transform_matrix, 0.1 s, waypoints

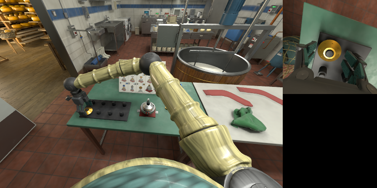R 716 242 52, 0 0 -100, 93 -36 0, 84. Head -16 42. Camera 131 -23 653, 71 -20 -68, -28 -96 0
matrix: 0.363 0.932 -0.002 0.716 0.932 -0.363 0.002 0.242 0.001 -0.003 -1.000 0.052; gripper: 0.084
head: -0.281 0.742

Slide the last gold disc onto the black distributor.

matrix: 0.360 0.933 0.001 0.716 0.933 -0.360 0.003 0.243 0.003 0.000 -1.000 0.034; gripper: 0.068
head: -0.272 0.742
